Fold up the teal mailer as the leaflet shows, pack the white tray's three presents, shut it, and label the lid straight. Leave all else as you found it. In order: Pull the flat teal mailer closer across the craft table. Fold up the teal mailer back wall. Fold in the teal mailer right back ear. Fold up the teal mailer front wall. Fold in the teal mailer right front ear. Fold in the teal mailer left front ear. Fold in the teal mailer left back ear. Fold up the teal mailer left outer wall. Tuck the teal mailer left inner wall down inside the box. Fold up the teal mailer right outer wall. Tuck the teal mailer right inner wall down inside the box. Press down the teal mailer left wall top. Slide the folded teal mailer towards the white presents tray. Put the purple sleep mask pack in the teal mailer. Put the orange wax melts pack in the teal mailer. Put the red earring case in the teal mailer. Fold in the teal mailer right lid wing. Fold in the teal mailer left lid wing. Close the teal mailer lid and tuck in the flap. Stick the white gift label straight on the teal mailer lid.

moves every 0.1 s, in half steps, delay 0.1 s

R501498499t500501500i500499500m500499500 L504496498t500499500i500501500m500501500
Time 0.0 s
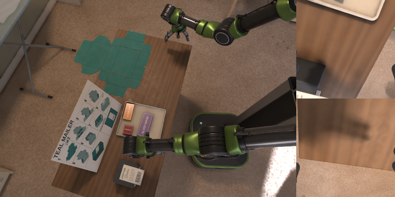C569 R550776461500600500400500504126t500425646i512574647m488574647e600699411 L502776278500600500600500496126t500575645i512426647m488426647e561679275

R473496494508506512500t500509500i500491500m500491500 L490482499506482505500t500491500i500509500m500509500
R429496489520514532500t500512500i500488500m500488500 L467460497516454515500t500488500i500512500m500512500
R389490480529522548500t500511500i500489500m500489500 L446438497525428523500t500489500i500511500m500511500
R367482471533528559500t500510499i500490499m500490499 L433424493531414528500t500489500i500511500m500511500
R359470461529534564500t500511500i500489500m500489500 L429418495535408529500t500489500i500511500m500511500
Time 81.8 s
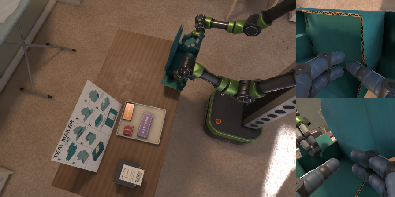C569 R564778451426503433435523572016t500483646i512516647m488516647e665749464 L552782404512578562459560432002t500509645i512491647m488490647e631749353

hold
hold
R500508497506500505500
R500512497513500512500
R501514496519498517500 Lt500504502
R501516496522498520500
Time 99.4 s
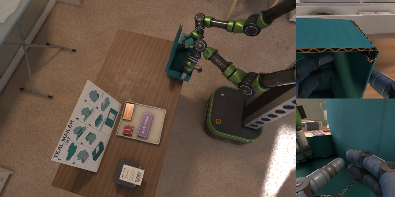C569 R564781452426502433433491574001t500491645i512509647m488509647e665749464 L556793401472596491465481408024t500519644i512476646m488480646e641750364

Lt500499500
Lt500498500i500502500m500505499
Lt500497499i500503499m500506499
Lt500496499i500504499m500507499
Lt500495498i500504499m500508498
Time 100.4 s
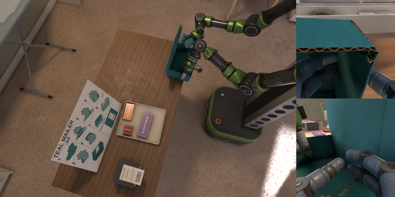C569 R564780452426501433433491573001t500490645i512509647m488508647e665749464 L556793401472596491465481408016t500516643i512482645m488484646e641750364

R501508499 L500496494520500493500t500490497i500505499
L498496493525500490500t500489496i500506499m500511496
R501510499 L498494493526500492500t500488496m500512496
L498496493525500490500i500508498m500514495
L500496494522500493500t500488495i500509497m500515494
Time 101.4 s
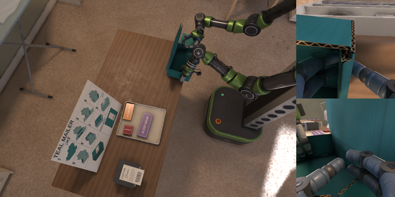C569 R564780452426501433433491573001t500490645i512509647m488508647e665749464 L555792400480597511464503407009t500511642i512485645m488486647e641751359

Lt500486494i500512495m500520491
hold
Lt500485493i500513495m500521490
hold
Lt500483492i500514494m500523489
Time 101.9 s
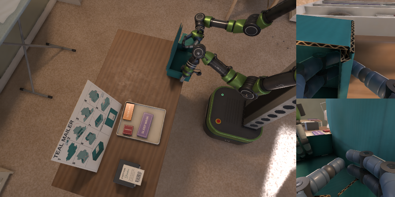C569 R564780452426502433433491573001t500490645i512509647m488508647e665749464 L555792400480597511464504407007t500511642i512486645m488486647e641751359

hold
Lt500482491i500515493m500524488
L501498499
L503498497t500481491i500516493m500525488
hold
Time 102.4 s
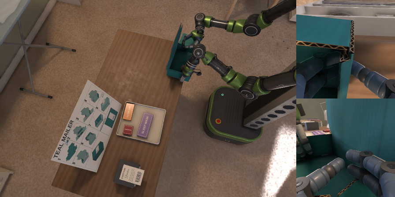C569 R564780452426502433433491573001t500490645i512509647m488508647e665749464 L555792400480597511464504407006t500510642i512486645m488487647e641751359

Lt500480490i500517492m500526486
hold
Li500518491m500527485
hold
hold
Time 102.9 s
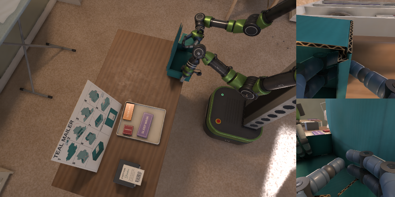C569 R564780452426501433433491573001t500490645i512509647m488508647e665749464 L556792399480597511464504407005t500509642i512486645m488487647e642751359

L500502500497500500500
L500506500496500502500
L500510500493500502500
L501512501492500503500
L501514501490500505500
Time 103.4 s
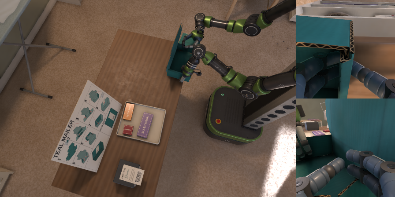C569 R564780452426502433433491573001t500490645i512509647m488508647e665749464 L556793399479597508464500407005t500509642i512487645m488488646e642751359

L501514501490500505500
L501514501492500503500
hold
hold
hold
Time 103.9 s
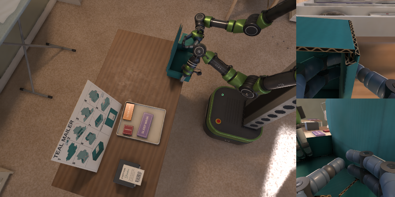C569 R564780452426501433433491573001t500490645i512509647m488509647e664748464 L555794399477597504464495407004t500509642i512488644m488489646e642751360

L501512499503500497500
L500512497507500495500t500486494i500512495m500521489
L500512497510498495500t500492498i500507498m500517492
L500510497511498494500t500496500i500504499m500514494
L500510497t500498501i500502500m500512495
L500510494506500497500t500498500i500500501m500510495
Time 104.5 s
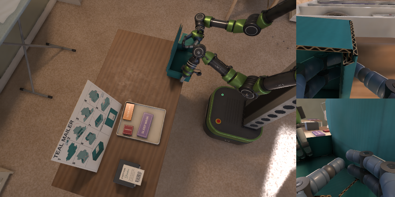C569 R564780452426501433433491573001t500490645i512509647m488509647e664749464 L556794399479597508465500406005t500511643i512488644m488489645e641751359

Lt500498500i500499501m500508497
L500508494t500499500i500498501m500507498
Lm500506498
Lm500506499
Lt500499500m500505499
Li500499500
hold
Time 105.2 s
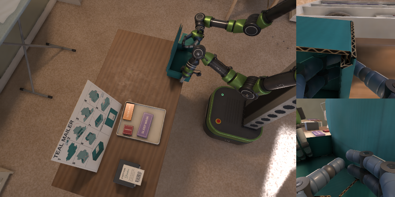C569 R564780452426501433433491573001t500490645i512509647m488509647e665749464 L555795399479597510464502407009t500512644i512485645m488488646e642751359

hold
L500506497t500499500m500503499
Lt500500499m500501500
L501506499t500502500i500499500m500499500
hold
L501504499
hold
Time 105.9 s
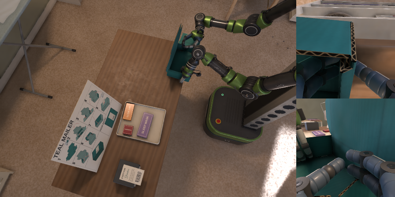C569 R564780452426501433433491573001t500490645i512509647m488509647e665749464 L556795399480597510465502407012t500514644i512484645m488485646e642751359

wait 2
L498498496511500497500
L500496494522500493500m500502499
L498494493531500490500
L498492493532500489500i500501500m500503499
L498492493525500490500
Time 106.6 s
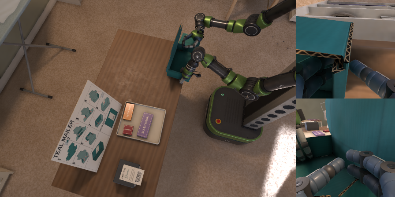C569 R564780452426501433433491573001t500490645i512509647m488508647e665749464 L556795399483596520465513407013t500514644i512484645m488484646e642752356

L498494496m500504499
Lm500505498
L499498499503500500500
Li500502499m500506498
L500498497m500506498
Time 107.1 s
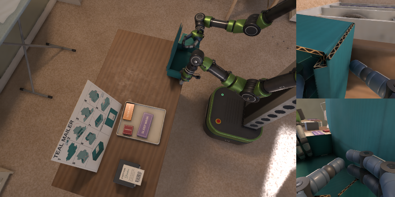C569 R564780452426501433433491573001t500490645i512509647m488508647e665749464 L555794399487595529465523409012t500514644i512484645m488485646e642752355

Lt500499501i500503501m500501500
Lt500498501i500498501m500499500
Lt500497501i500497501m500499500
Lt500496500
Lt500495500
Lt500496499i500504499m500505499
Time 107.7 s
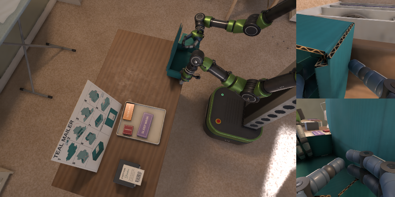C569 R564781452426501433433491573001t500490645i512509647m488508647e665749464 L555794399486595529465523409012t500511646i512481647m488482647e642752355

Lt500489494i500511496m500512496
Lt500481489i500517493m500519492
Lt500480488i500517493m500519492
Li500514495
L501500501t500482490
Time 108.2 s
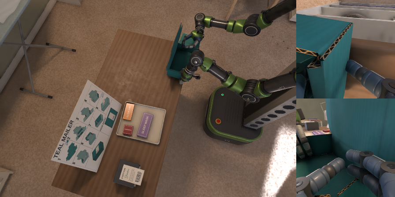C569 R564780452426501433433491573001t500490645i512509647m488508647e665749464 L555794399486595529465523409004t500507643i512487645m488486646e642752355

L501502501493500502500
L503504503487500505500
L502506504480500507500
L502508504479500508500
L502508504476500508500
L502508504476500508500
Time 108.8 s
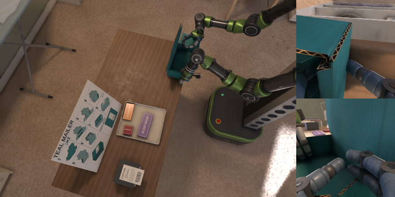C569 R564781452426501433433491573001t500490645i512509647m488508647e665749464 L555795399483597520465513407003t500507644i512487645m488487645e642752357

L503508506476500508500
L502508504479500508500
L502508504485500505500
L501508501i500512496m500513495
hold
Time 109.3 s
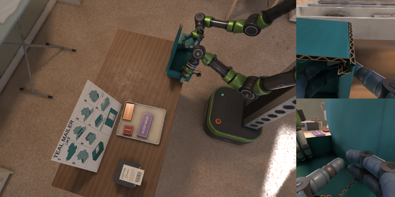C569 R564780452426501433433491573001t500490645i512509647m488509647e665749464 L555796399478597507465499407003t500508644i512488644m488488644e642751360

L501508501497500500500
hold
hold
hold
L501506499t500486493i500507498m500508498
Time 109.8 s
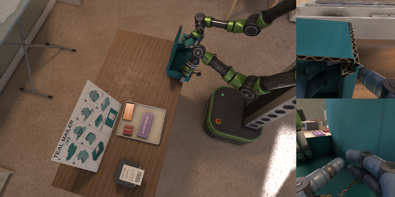C569 R564781452426501433433491573001t500490645i512509647m488509647e665749464 L555796399478597505465497407005t500509644i512487645m488488645e642751360

L501504499t500490496i500504500m500505500
L501502499t500492497i500501500m500502500
L500500497t500494498i500500501m500501500
Lt500496498i500499501m500501500
Lt500497499i500499501m500500501
Li500499501
Lt500498499i500498501
Lm500501499
hold
Lt500498500
Lt500499500
Li500498501m500501500
hold
Li500499501m500501500
Lt500499500m500501500
Lt500501500i500499500m500499500
Lt500502500i500498500
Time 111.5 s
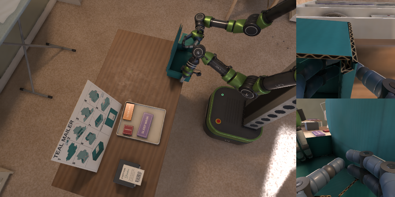C569 R564781452426501433433491573001t500490645i512509647m488509647e665749464 L555795399478597505465497407008t500510645i512485646m488485646e642751360

Lm500499500
Li500499500
hold
hold
L493498499514504499500t500502500i500496501m500497500
L487494499527506497500
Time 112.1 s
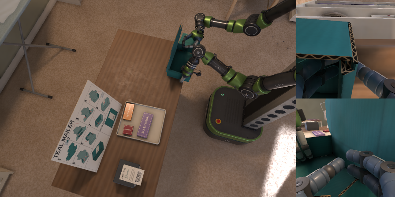C569 R564781452426501433433491573001t500490645i512509647m488509647e665749464 L555795399478597506464498407012t500512645i512483645m488483647e642751360

L480490498539508495500t500502500i500495501
L479488497544510496500
L477486498547510496500m500500499
L477488498547512496500i500501500m500501499
L477488498547512496500
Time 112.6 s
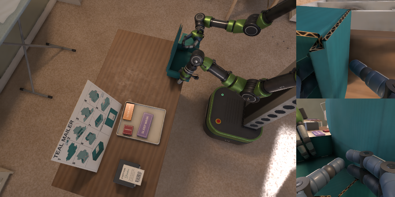C569 R564781452426501433433491573001t500490645i512509647m488508647e665749464 L551794400483592534459525412018t500514645i512478646m488479646e642752354

L479488500544510496500i500502499m500502499
L484490499534508498500i500503499
L491492498520504499500m500503499
Li500503499
Li500504499
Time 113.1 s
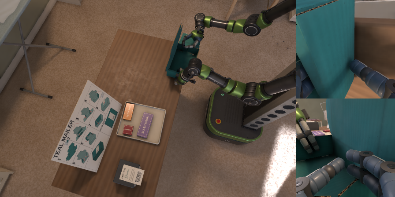C569 R564781452426501433433491573001t500490645i512509647m488508647e665749464 L549792400487584553455543421018t500514645i512479646m488480646e642753351

Lm500503499
Li500504499m500504499
Li500504499
Lt500497500i500501500m500500501
Lt500496500i500499500m500499500
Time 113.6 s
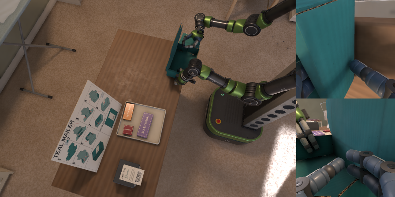C569 R564781452426501433433491573001t500490645i512509647m488508647e665749464 L549792400487584553455543421016t500514645i512480646m488480646e642753351

L500500500t500496500m500498500
Lt500496500i500499500m500499500
Lt500496500
Lt500499500i500502500m500502500
Lt500495497i500507498m500506498
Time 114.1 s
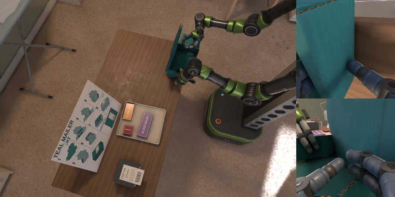C569 R564781452426501433433491573001t500490645i512509647m488508647e665749464 L549792400486584553455543421015t500509646i512477647m488478647e642753351

Lt500490495i500511497m500510497
Lt500489494m500510496
L503502500t500489495i500508498m500509498
L503504500
L503508500
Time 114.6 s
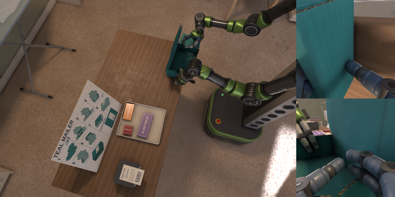C569 R564781452426501433433491573001t500490645i512509647m488508647e665749464 L549792400486584553455543421008t500507644i512482646m488482646e642753351

L501510501
L501512501
L501514501
L501516501
L501516501
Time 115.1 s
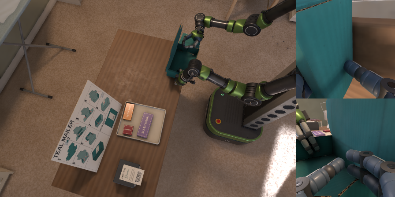C569 R564781452426501433433491573001t500490645i512509647m488509647e665749464 L548793400486584553455543421006t500505643i512482646m488482646e642753350

L503516503t500493498i500508498m500508497
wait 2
L504516504t500495499i500509497m500510497
L504520504
L504522501
L504526501t500494497i500508497m500509497
hold
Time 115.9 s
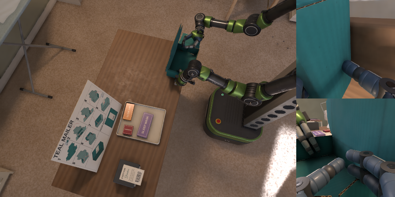C569 R564780452426501433433491573001t500491645i512509647m488509647e664748464 L548794400486583553455543421004t500503642i512481646m488481646e642753350

hold
hold
hold
L506514505504502501500t500498500i500505499m500505499
L506508505507504504500t500501500i500501500m500501500
L507500507510504507500t500502500i500499500m500499500
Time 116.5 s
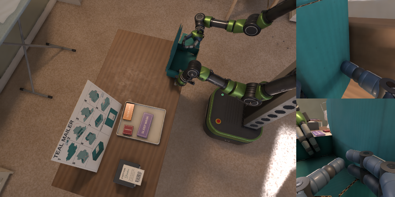C569 R564781452426501433433491573001t500491645i512509647m488509647e664748464 L548794400485583554455543422005t500502641i512479646m488480647e643753350

L507494507513506509500t500503500i500498500m500497500
L506488505513506509500i500498500
L505484507513506509500
L503486506510504507500
L502492504t500497499
